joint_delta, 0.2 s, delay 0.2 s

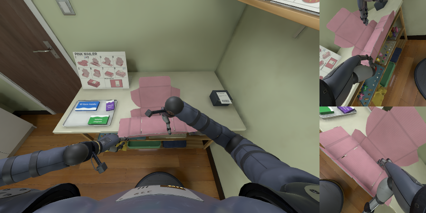R joints 38 19 -55 115 29 -104 49, 422 -32 908, -28 -8 -96, 92 24 -29, 96, tips 15 -36 106, 21 130 108, 4 130 108, -13 131 104, -30 123 86. L joints 13 80 -63 139 13 -40 50, 305 227 854, 0 1 -100, -83 55 0, 0, tips 33 -80 95, 29 -112 121, 5 -40 69, -10 -37 64, -23 -37 58. Torso joints 745. Base. Head 0 52. Camera 125 0 1450, 62 0 -79, 0 -100 0

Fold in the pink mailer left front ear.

R490503494494491515498500t500512510i500485512m500488511r500487510l502487512 L464439500492417427574500t500502499i500502501m500499495r501499496l501499497 B500500500 E500500
